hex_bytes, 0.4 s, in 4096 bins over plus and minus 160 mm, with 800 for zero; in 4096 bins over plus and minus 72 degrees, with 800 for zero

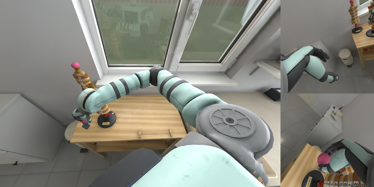R -263 453 216, 0 100 0, -98 0 19, 33, tips 13 17 104, 17 62 105, 4 62 105. L -527 276 -181, 17 98 11, 54 0 -84, 51, tips 12 -7 104, 18 -71 105, 3 -71 105. Base. Head -33 45. Camera 682, 2 74 67, 100 -3 0

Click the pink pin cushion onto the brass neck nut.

6A093533480580C80EC628008008008008008008008008008008008008008008005D0800800800800800800800800800800800800800800
